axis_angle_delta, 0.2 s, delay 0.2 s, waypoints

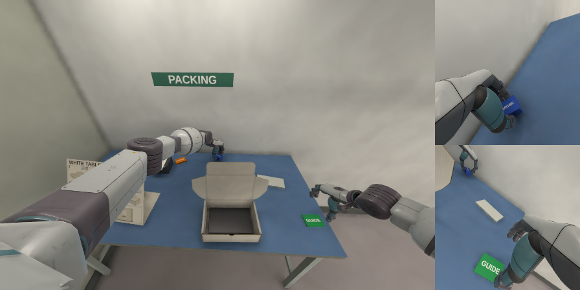R 648 -333 916, 2 0 -100, 95 31 2, 100, tips 21 -2 153, 30 118 154, 6 118 154. L 953 266 841, 1 0 -100, -94 34 -1, 37, tips 22 -29 153, 30 -86 154, 6 -86 154. Base. Head 17 36. Camera 132 25 1551, 78 23 -58, 29 -96 0

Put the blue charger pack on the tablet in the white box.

right position: -0.1 0.0 0.0; gripper: 9.9; thumb: 0.0 0.0 0.0; index: 0.0 0.0 0.0; middle: 0.0 0.0 0.0
left position: -1.4 -0.3 6.9; rotation: -0.71 -0.45 0.54 0.5; gripper: 2.3; thumb: 0.0 -0.8 -0.1; index: 0.0 0.5 -0.1; middle: 0.0 0.3 -0.1
base: 0.0 0.0 0.0
head: -0.4 0.1
